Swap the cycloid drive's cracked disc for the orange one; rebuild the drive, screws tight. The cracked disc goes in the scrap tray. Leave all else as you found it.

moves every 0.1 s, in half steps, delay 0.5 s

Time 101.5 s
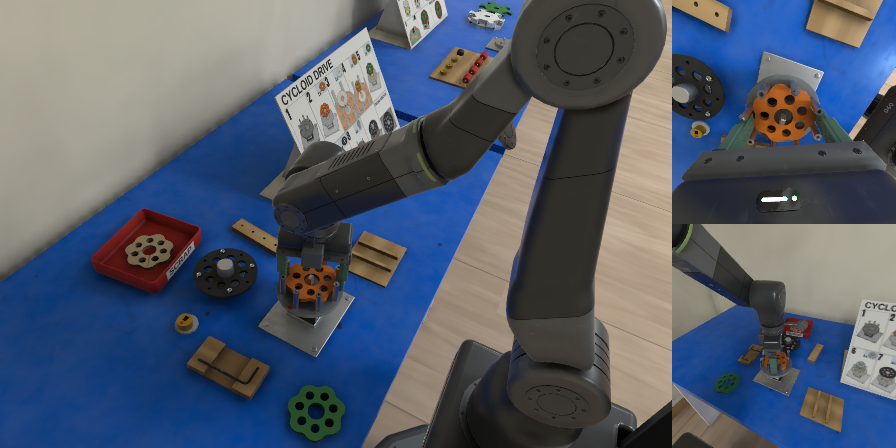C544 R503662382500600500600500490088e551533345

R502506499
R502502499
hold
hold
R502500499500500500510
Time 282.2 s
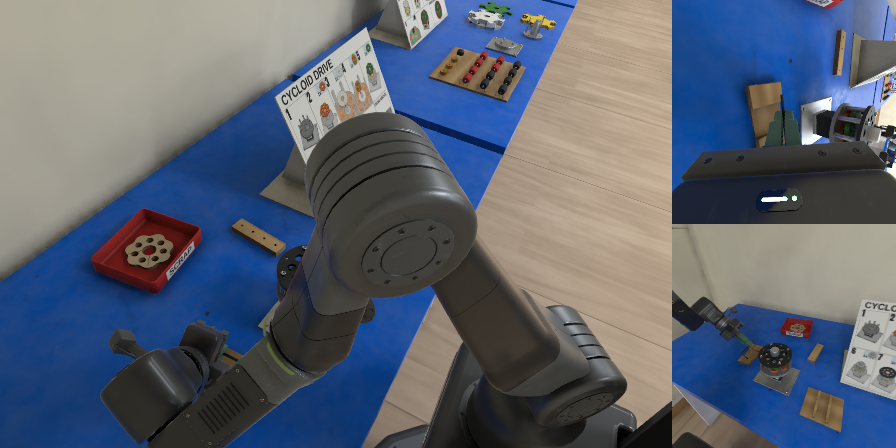C544 R468671353516572567532432566003e513555315

hold
hold
R504498501
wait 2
R503498501
hold
R503498501500500500509
R503504501
R503512501
R503514501
R502514499
R501510497493498504500
R498506494487498506500
R500506494483500507500
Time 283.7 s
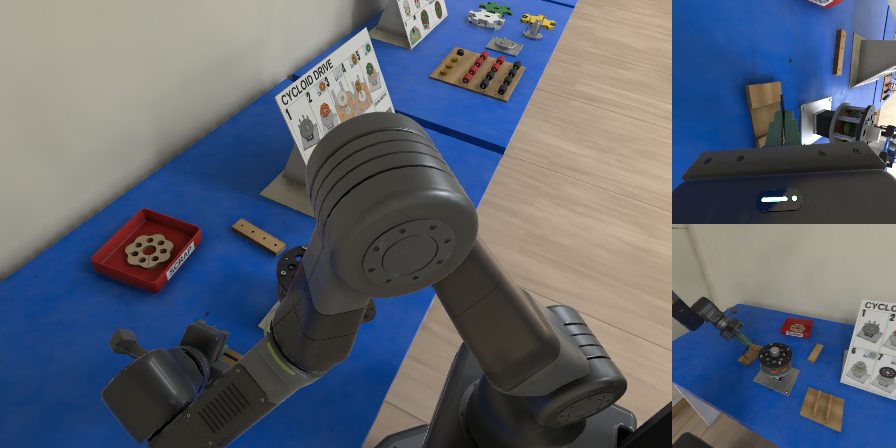C544 R469671353516572567532432566003e513555315

R498508494484502509500
R499508496484500509500
R501508496484500509500
R501508496483500507509
R501508497483500507500
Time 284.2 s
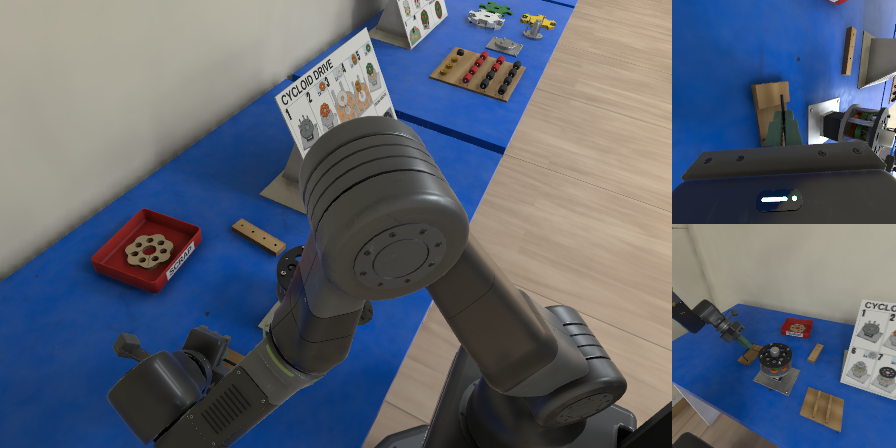C544 R468675353514576564533436569004e512556315

R499508498484500509500
R501508497484500509500
R502510499483500507500
R502508499485500507500
R500504500491500505500
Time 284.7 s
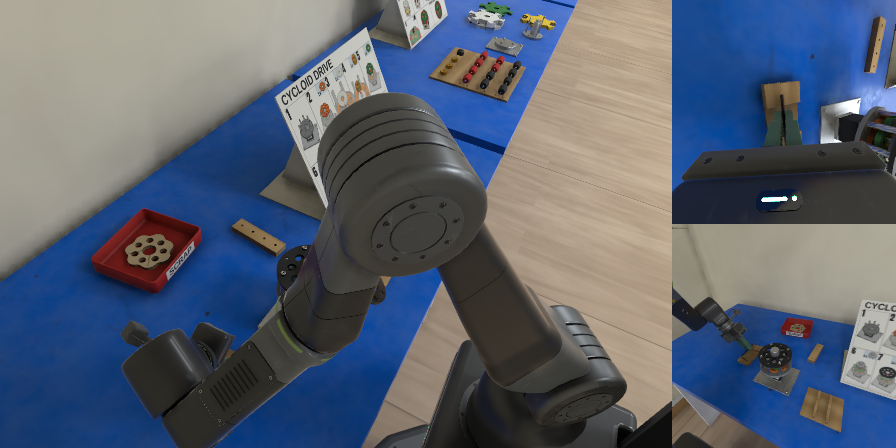C544 R468677351509585551538449578004e515553318

hold
hold
R503498501500500500510
R503498501500500500508
hold
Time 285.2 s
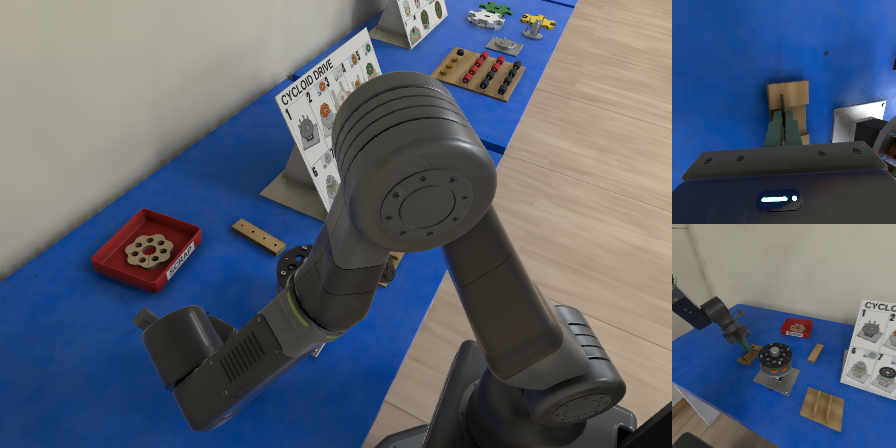C544 R467680350502592538541464584004e517550322

hold
hold
R502500499
R502498499
R503486495
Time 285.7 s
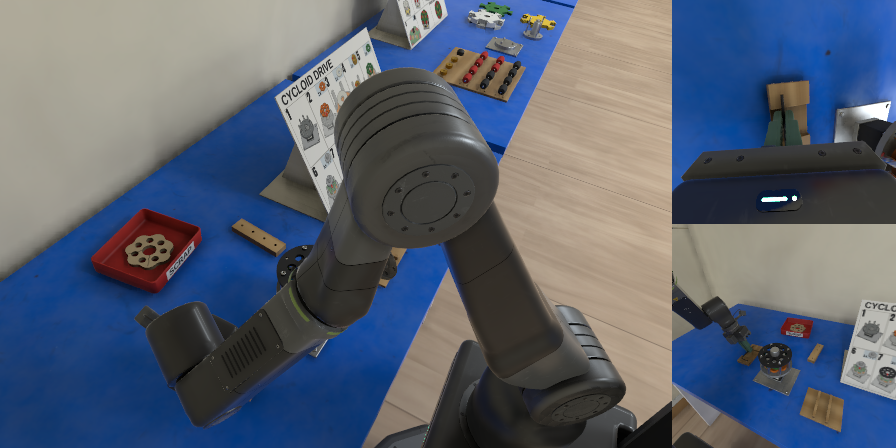C544 R467680350502593537541466585004e517550322

R503470489500500500540
R508446479496500501540
R518426469488500502540
R536414461475500501540
R553414461465500501520
R558420463463500501500
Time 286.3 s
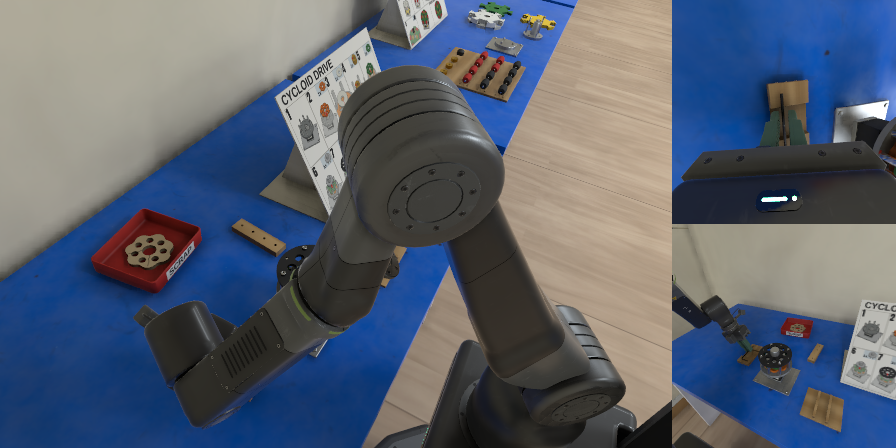C544 R467678350502593537541466584012e518550322

R551430467465500501500
R537450476475500500500
R523470487485500498500
R511488495491500499500
R504496499
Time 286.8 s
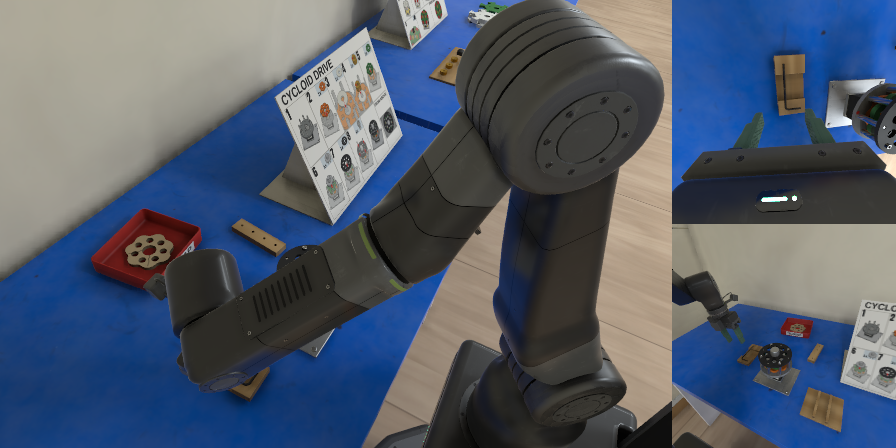C544 R476658340500599517541484590060e539537324

hold
hold
hold
hold
hold
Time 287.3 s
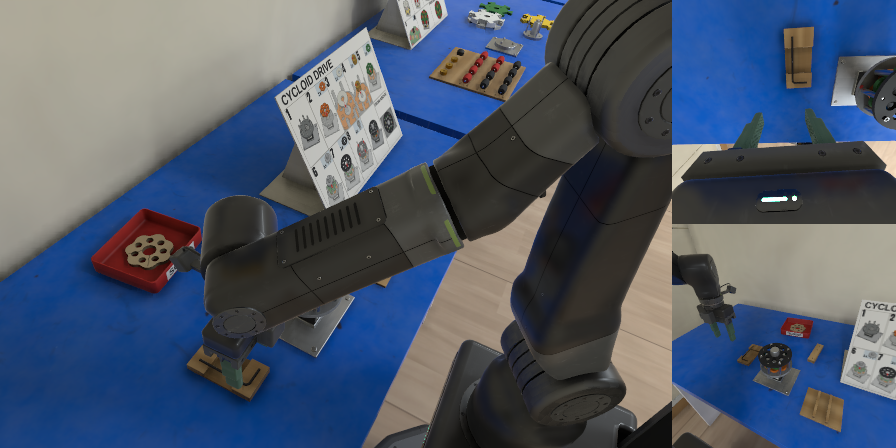C544 R483648336500600500541500591060e554531328

hold
hold
hold
hold
hold
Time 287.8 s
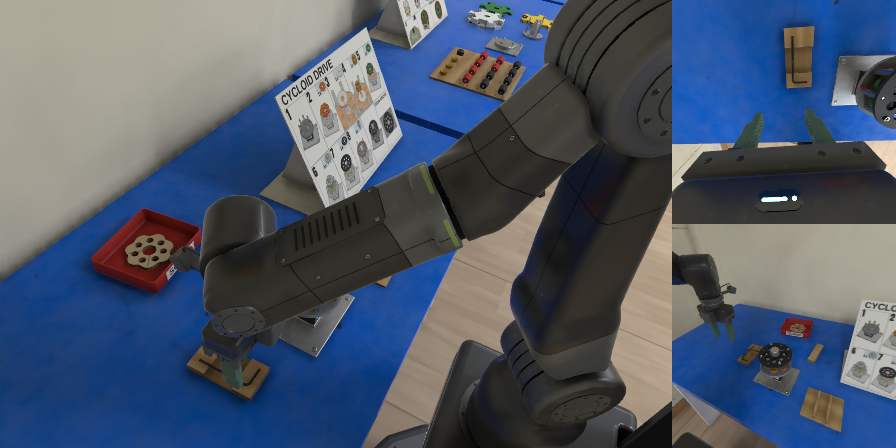C544 R483648336500600500541500591060e554531328

hold
hold
hold
hold
hold
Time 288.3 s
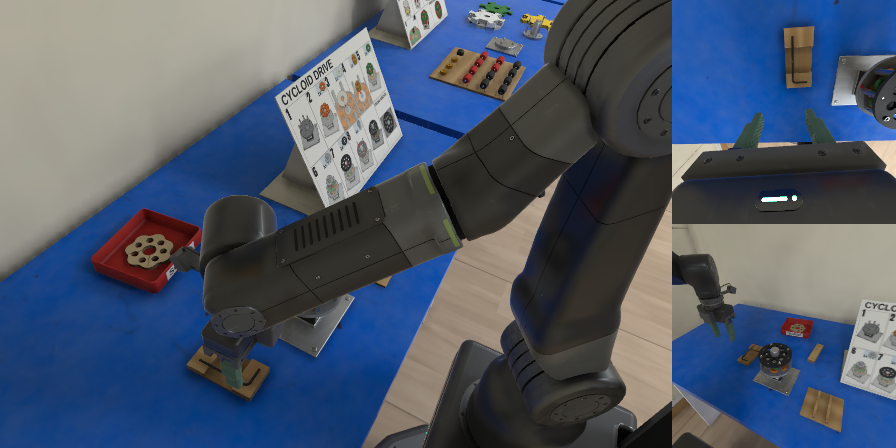C544 R483648336500600500541500591060e554531328

done
